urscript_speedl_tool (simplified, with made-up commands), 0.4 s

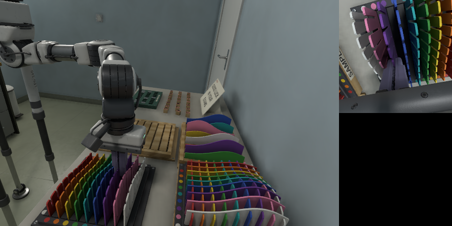R -90 332 352, 0 100 0, -99 0 11, 2. Base. Camera 397, 4 43 90, 100 -10 0

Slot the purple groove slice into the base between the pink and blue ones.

speedl(in_tool([-0.001, 0.000, -0.002, 0.01, 0.01, 0.00]), a=5)
rq_move(227)
set_base([0.000, 0.000, 0.000])
